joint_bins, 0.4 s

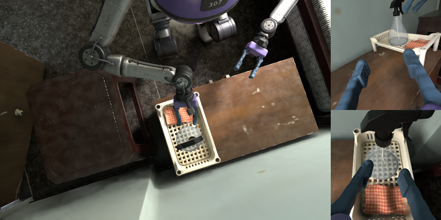R joints 57 48 -73 113 21 -75 -94, 572 -237 232, 74 -9 -67, -25 -96 -14, 44. L joints 9 43 -52 114 109 8 112, 441 77 181, 69 -72 -8, -71 -70 12, 60. Torso joints 62. Camera 562 -335 1220, -6 3 -100, 30 95 1

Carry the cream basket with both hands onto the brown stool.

112 131 140 147 136 105 178 111 171 96 55 112 199 187 54 153 127
